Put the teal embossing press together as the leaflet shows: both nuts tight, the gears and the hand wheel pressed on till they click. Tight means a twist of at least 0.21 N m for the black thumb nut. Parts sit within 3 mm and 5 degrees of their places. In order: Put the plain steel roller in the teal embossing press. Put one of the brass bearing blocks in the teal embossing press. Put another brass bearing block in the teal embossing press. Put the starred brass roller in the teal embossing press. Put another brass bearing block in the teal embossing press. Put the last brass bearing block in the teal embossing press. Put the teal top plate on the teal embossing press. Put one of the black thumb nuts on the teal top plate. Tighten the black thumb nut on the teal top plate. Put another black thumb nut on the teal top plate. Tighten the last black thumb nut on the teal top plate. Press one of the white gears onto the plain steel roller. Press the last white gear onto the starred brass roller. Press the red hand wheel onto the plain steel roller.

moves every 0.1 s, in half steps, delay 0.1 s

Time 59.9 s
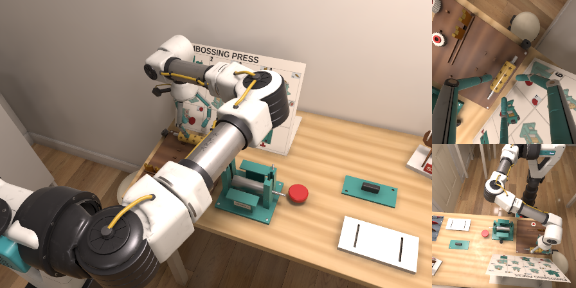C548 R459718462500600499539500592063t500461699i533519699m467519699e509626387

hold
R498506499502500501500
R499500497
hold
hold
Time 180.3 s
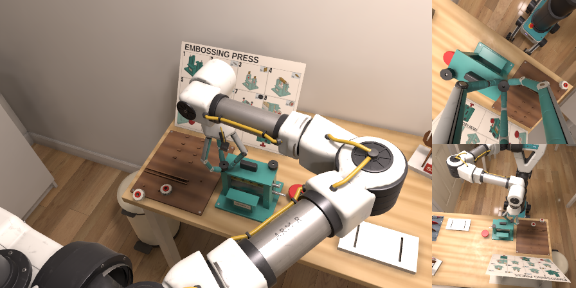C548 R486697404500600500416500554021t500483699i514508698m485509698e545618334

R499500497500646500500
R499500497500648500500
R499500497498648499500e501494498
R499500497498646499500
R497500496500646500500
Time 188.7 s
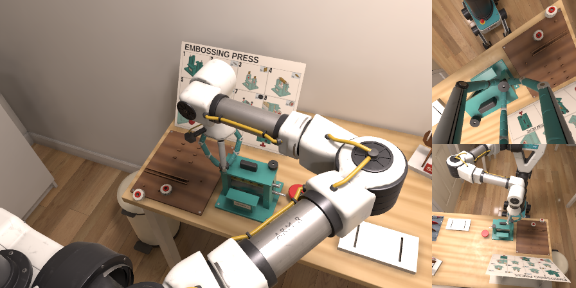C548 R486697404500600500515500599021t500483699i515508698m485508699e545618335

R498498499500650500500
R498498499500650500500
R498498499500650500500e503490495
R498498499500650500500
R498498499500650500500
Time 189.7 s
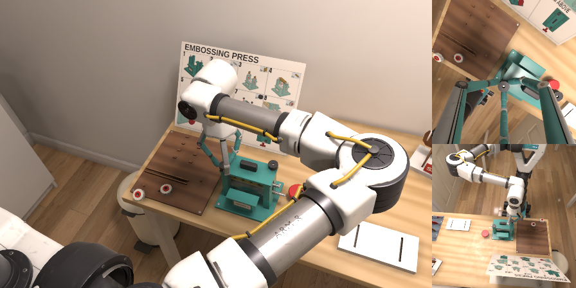C548 R486697404499600500593501463024t500481699i516508698m483509699e545617334

R496498498t500497500i502502500m498501500
Rt500493500i506504501m493504500
Rt500494500i506504501m494504500
Rt500495500i505503501
hold
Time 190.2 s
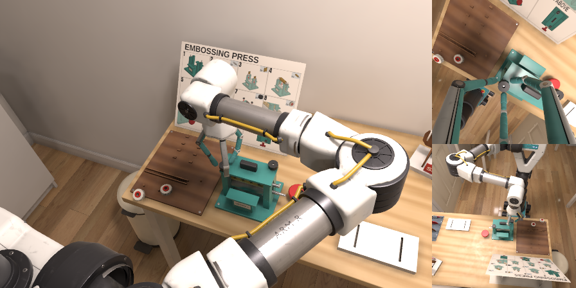C548 R486697404499600500593501463039t500474699i522513699m477513699e545617334

R496494498i501501500
R496488498
R498486499501474498500
R497490501501426498500e501496498
R497496501500382500500e500502500
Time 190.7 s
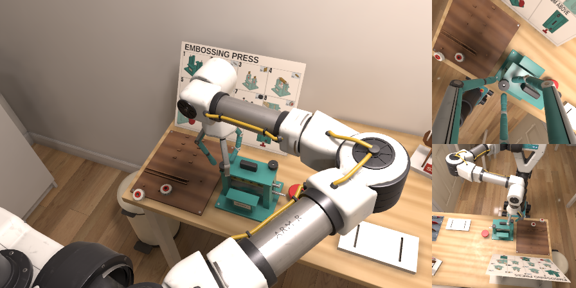C548 R486695404500600500598500478042t500472699i524514699m476513699e545616334

R496498498500358500500
R496498498500352500500
R498498499500350500500e500508500
R498498499501350498500
R497498501500350500500
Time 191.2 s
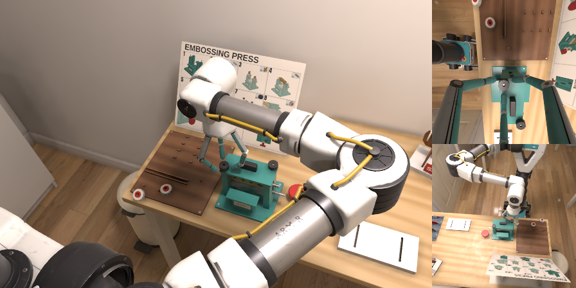C548 R486695405500600500565500576042t500472699i524514699m476513699e545617334

R496500498500350500500
R498498499500350500500e504508497
R498498499500350500500
R496498498501350498500e500500500
R496496498500350500500
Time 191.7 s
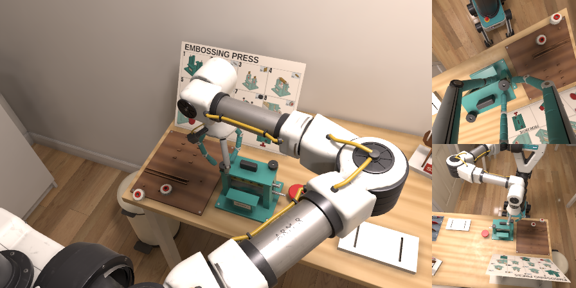C548 R486696404500600500460500592042t500472699i524514699m476513699e545619334

R496496498500350500500
R496500498500350500500
R497498501500350500500e500504500
R497498501501350498500
R496498498501348498500
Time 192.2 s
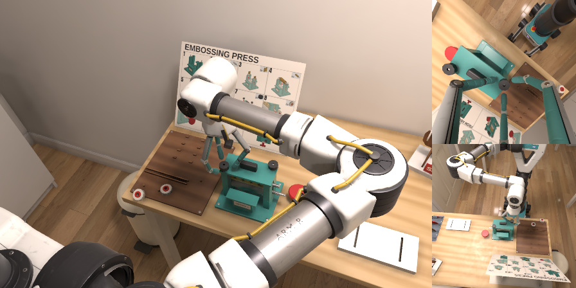C548 R486695404500600500400500505042t500472699i524514699m476513699e545620334

R496498498500348500500t500504500i497498500m503498500
R498498499500350500500t500503500i495497499m505497499e504508495
R498498499500350500500t500500501i499499500m502500500
R498498499500350500500t500501500i498499500m502499500e501498498
R496496498500350500500t500507498i492496498m508496498
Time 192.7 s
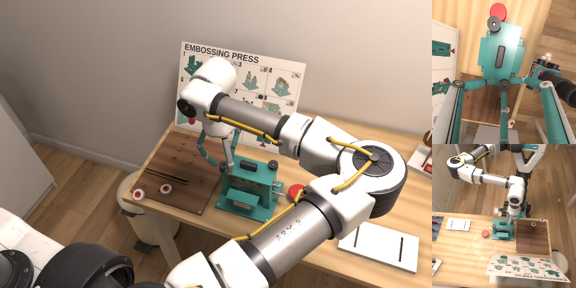C548 R486695404500600500453500412036t500474700i521512699m479512699e545621334

R496498498500350500500t500502500i498499500m502499500
R496502498502350501500i502501501m498501501
R497506501502350501500i505502502m495503502e505512494
R498506499500376500500
R498504499500424500500m499500500
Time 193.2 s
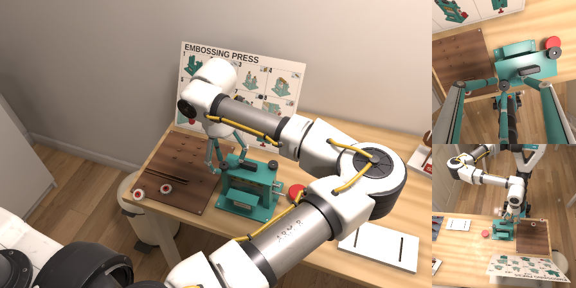C548 R486696404500600500556500417034t500476699i520512700m479512700e545622334

R496500498500466500500
hold
hold
hold
Rt500503500i497498500m503499500
Rt500505500i495497500m505498500
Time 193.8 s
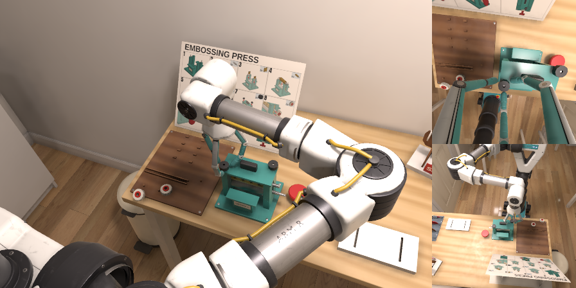C548 R486697404500600500568500426033t500477700i520511700m480511700e545623334

Rt500505500i495497500m505498500
Rt500503499i496498499m504498499
R497498501501508498500t500507498i490495497m509494497
R497498501501550498500t500509497i487493495m512493495
R498498499501598498500t500509497m512493495e501496498
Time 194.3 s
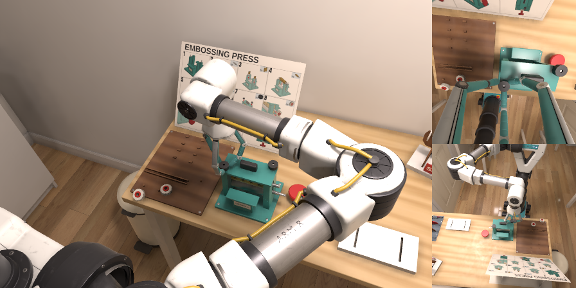C548 R486697404500600500561500421022t500482699i515508699m484509699e545623334

R498498499500632500500
R498498499500646500500t500509498i487493496m512493496
R498498499500650500500t500510497i486492494m513492495e501498498
R498498499500650500500t500511497i484491494m515491495
R498498499500650500500t500512496i483490493m516490494
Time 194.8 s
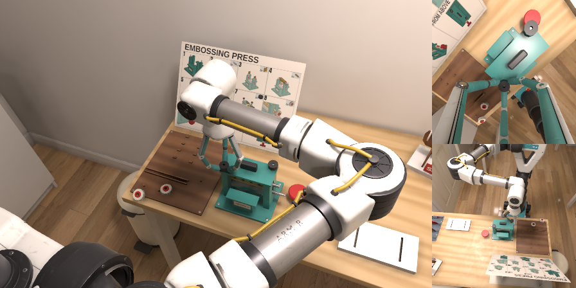C548 R486697404500600500463500407021t500483699i515508699m485509699e545622334

R498498499500650500500e502492496
R498498499500650500500
R496498500500652500500
R496498500500652500500
R498498499500650500500e501496498
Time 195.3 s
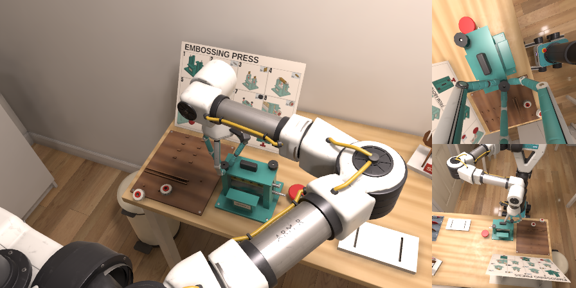C548 R486697404500600500400500493021t500483698i515508699m485509699e545621334

R498498499500650500500
R496498498500650500500
R496498500500652500500
R497498501500650500500e501494498
R497498501500650500500
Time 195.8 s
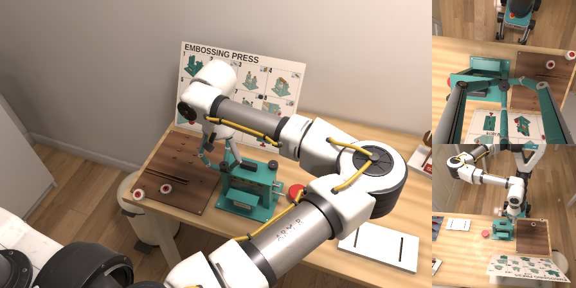C548 R486697404500600500450500587021t500483698i515508699m485508699e545621334

R497498501500650500500
R496498498500652500500i482492493m515491494
R496498498500652500500e501498498
R497498501500650500500
R497498501500650500500
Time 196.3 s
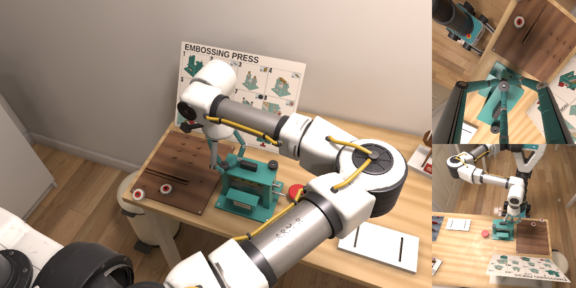C548 R486697404500600500557500582021t500483698i515508699m485508699e545620334

R497498501500650500500e502492496
R497498501500650500500
R497498501501650498500
R497498501501644498500t500509498i487494496m512494496
R498498499501602498500t500503499i496498499m504498499
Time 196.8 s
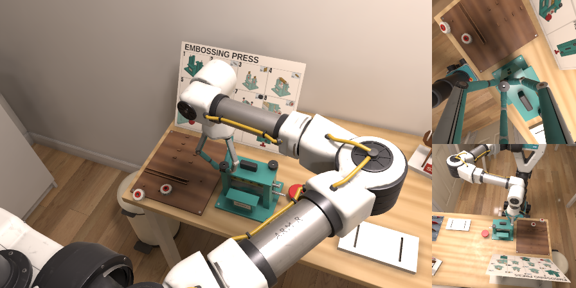C548 R486697404500600500599500486021t500483699i514508699m485508699e545619335

R498498499500554500500t500499500i501500500m500501500
Rt500499500i501500500m499500500
Rt500498500i502501500m499500500
Rt500498500i502501500m498501500
Rt500494500i506504500m495503500
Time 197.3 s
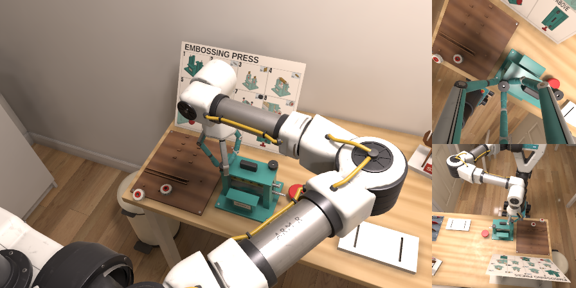C548 R486697404500600500593500463027t500479699i517509699m482509699e545619334

Rt500493500i507504500m494504500
Ri505504500
hold
R496496500t500499501m499501500
R496492500
R496486500500492500500
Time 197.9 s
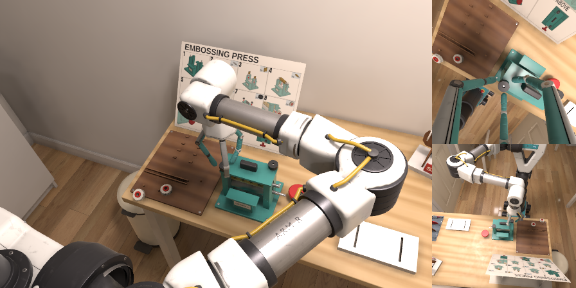C548 R486697404500600500593500463042t500472699i524514699m476514699e545619335

R498488499500450500500e502492496
R498492499500402500500e502494496
R498496499500368500500e505502494
R496498498500356500500
R496498498500352500500
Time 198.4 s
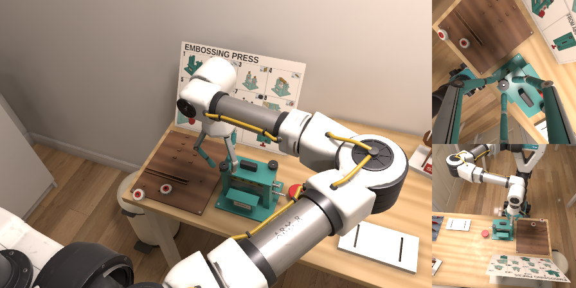C548 R486695405500600500598500519042t500472700i524514699m476514699e545618334

R496498498500350500500e501504498
R498498499500348500500
R498498499500350500500
R498500499500350500500
R498498499500350500500e504508495
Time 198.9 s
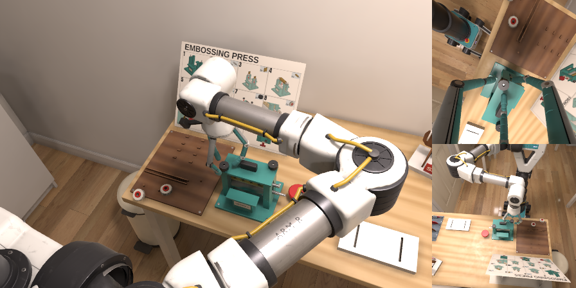C548 R486696404500600500526500597042t500472700i524514699m476514699e545620334

R498498499500350500500
R496496498500350500500e500502500
R496496500500350500500
R496498500500348500500
R496500498501348498500e501502498
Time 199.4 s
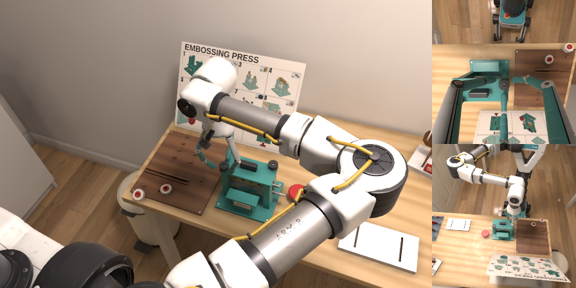C548 R486695404500600500425500566042t500472700i524514699m476514699e545621334

R498498499501350498500
R498496499500350500500
R496498498500350500500t500504500i498498500m502499500
R496498498500350500500t500504499i496498499m504498499e504508495
R498498499500350500500t500508498i490494498m510494498
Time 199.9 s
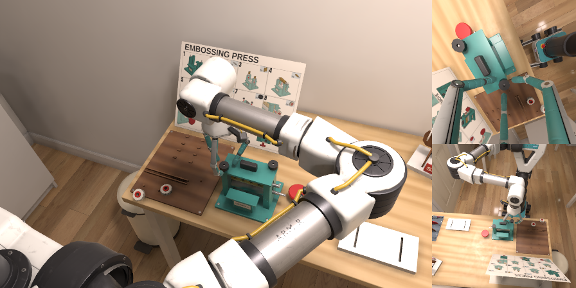C548 R486696404500600500408500460039t500474700i523513699m477513699e545622334

R496498498500350500500t500501500i499500500m501500500e501498498
R497496501500350500500t500505499i495497499m505497499
R497498501500350500500t500498501i504502501m496502501
R496500498500350500500
R498504499500350500500e505506494
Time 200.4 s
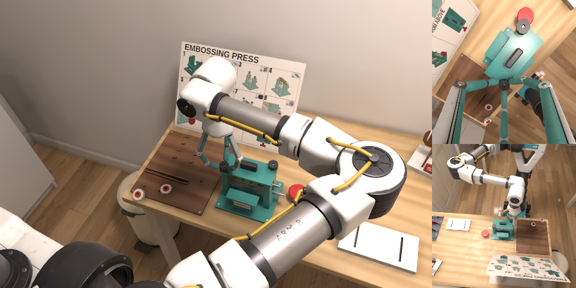C548 R486695404500600500495500400030t500478699i518511699m481511699e545622335

R496508498502358501500
R496508498502398501500t500499500
R496504498500446500500
hold
hold
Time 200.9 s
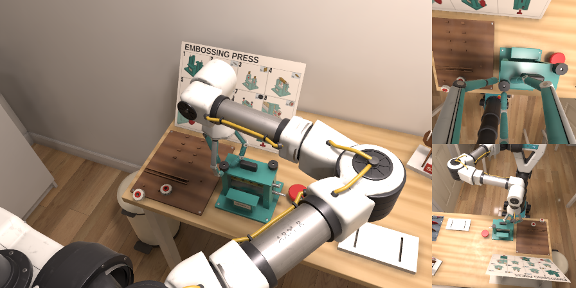C548 R486697404500600500567500426035t500476699i521512699m479512699e545623334

hold
hold
Rt500505500i496498500m503498500
hold
Rt500505500i496498500m503498500
Ri497498500m503498500
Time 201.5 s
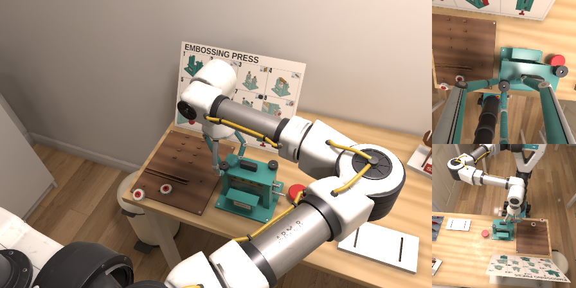C548 R486697404500600500567500426026t500481699i517510699m482510699e545623334

Rt500504499i495497499m505498499
Rt500509497i489494496m510494496
Rt500510497i488493496m511494496
Rt500510497i488493496m512493496
R498496499501526498500i488492496
R498496499501574498500
R498496499500618500500t500510497m512492496e502496496
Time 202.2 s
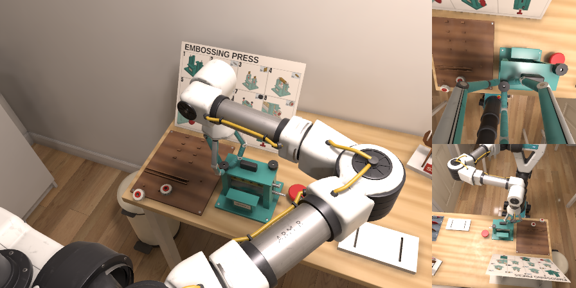C548 R486697404500600500555500417022t500483699i515509699m485510699e545624335

R498496499502640501500i487493495
R498496499500648500500i486493495m512491496
R498496499500650500500t500511497i485492495m513490495
R498496499500650500500t500513496i484491494m515489494e500500500
R498496499501650498500
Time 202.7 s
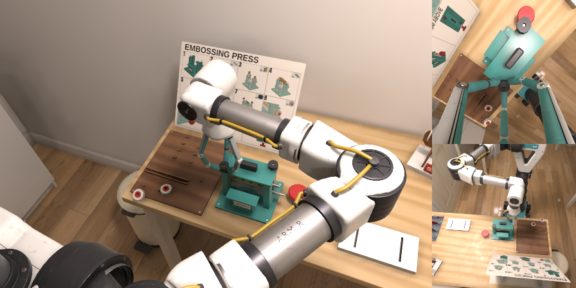C548 R486697404500600500453500412021t500484699i515509699m485509699e545623334

R496496498500650500500t500512496e501494498
R496496498500652500500
R498496499500652500500
R497498501500650500500e501494498
R497498501500650500500
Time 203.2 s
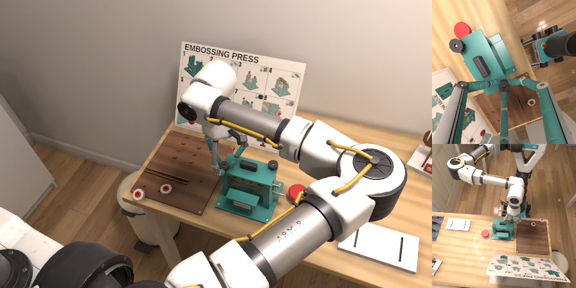C548 R486697404500600500400500504021t500484699i515509699m485510699e545623334

R497496501500650500500m513489494
R498498499500652500500
R498498499500652500500e501496498
R498496499500650500500
R498496499500650500500
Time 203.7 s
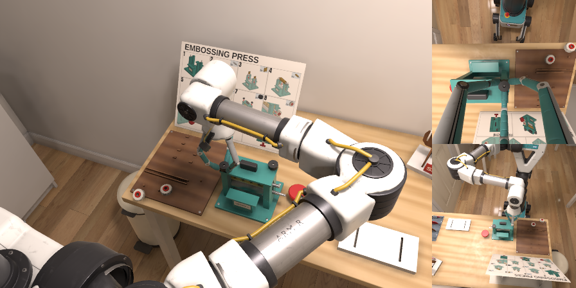C548 R486697404500600500461500592021t500483699i515509699m486509698e545622334

R497498501500650500500
R498498499500652500500e501496498
R498496499500650500500t500513496i482492494m513489495
R498496499500650500500
R498496499500650500500
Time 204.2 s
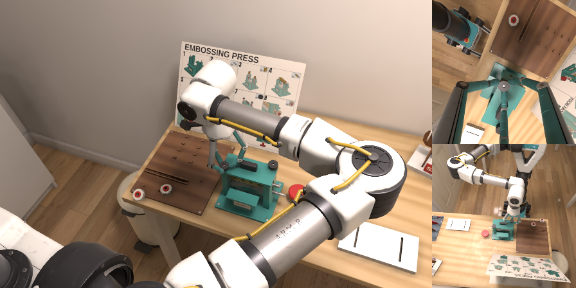C548 R486697404500600500565500576021t500483699i515509699m485509699e545621334

R498498499501652498500e501494498
R498498499501652498500i484491494
R498498499501650498500
R498498499500624500500t500506498i492496497m507495497
R498496499500576500500t500499500i500500501m501500500
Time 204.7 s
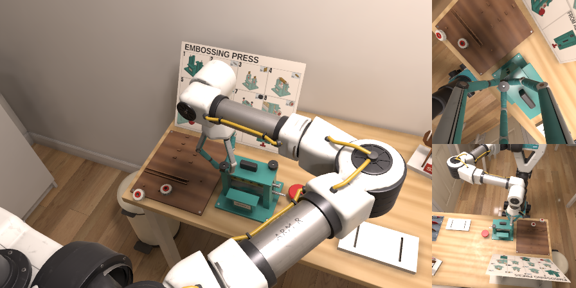C548 R486697404500600500597500477022t500483699i514509699m484508699e545621334

Ri501501500m499500500
Rt500499500i501501500m499501500
R496498498t500499500i502501500m498501500
Rt500498500i502501500m498501500
Rt500492500i507504500m494504500
Ri507504500
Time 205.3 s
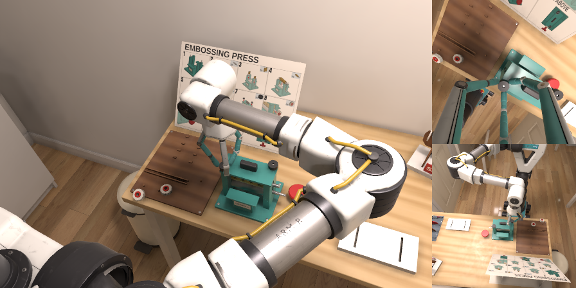C548 R486697404500600500593500463029t500479699i517510699m481510699e545621334

hold
Rm498501500
R497494501
R497490501
R496486500500474500500
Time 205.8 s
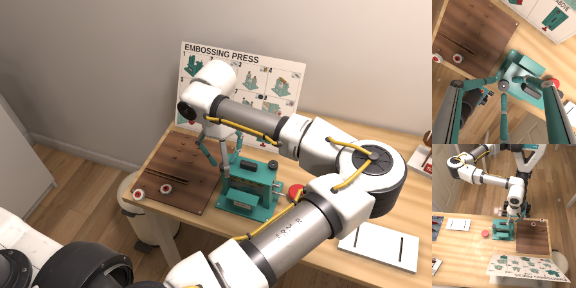C548 R486697404500600500593500464042t500472699i524514699m476514699e545621334

R496488498500426500500e502492496
R496492498500384500500
R498496499500360500500
R498498499500352500500
R498500499500350500500e505504494
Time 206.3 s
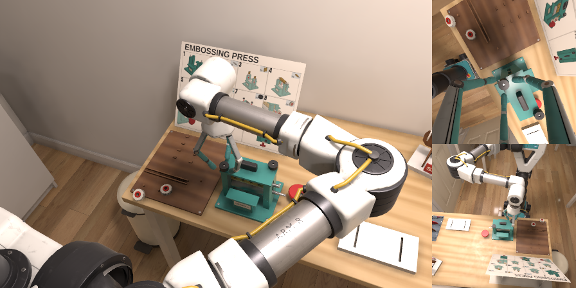C548 R486695404500600500592500540042t500472699i524514699m476514699e545621334

R496498498500350500500
R496498498500350500500
R496498498500350500500
R498498499500350500500e501502498
R498498499500350500500
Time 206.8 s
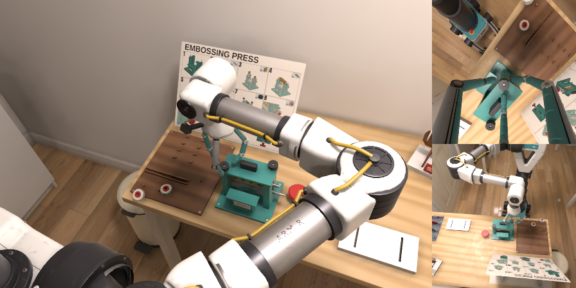C548 R486696404500600500504500600042t500472699i524514699m476514699e545622334

R497496501501350498500
R496498500501350498500
R496498498500348500500e500506500
R496498498498348499500
R498498499500350500500
